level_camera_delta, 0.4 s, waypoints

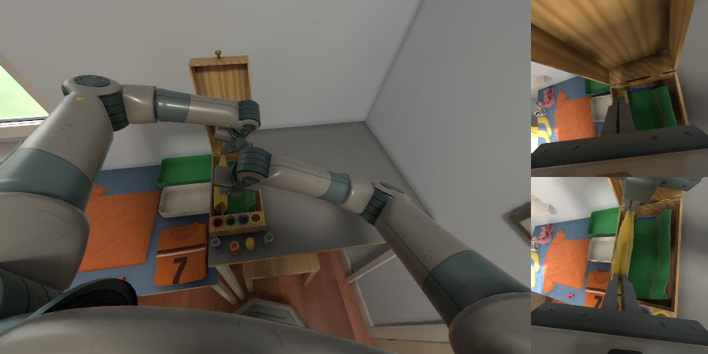R -137 562 376, -43 85 30, 90 41 12, 8. L -163 563 564, -43 85 30, 90 42 13, 3. Base. Head 10 52. Camera 675, 0 79 61, 100 0 0

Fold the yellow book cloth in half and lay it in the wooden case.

R535520505500500499496 L535520505501501498502 B500500500 E499500
